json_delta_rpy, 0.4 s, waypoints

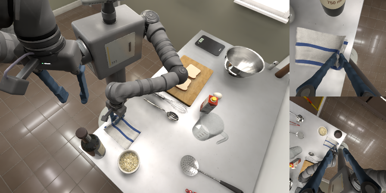R 364 -326 462, 4 -3 -100, -64 -77 0, 38. L 320 -210 24, 4 -17 -98, -97 -23 0, 3. Camera 630 -335 815, -36 39 -85, 64 76 8

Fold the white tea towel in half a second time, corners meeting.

{"right": {"position": {"x": 0.1, "y": 0.1, "z": 0.0}}, "left": {"position": {"x": 45.2, "y": 16.8, "z": 53.2}, "rotation": {"roll": 0.0, "pitch": 0.0, "yaw": -0.1}, "grip": 0.04}}
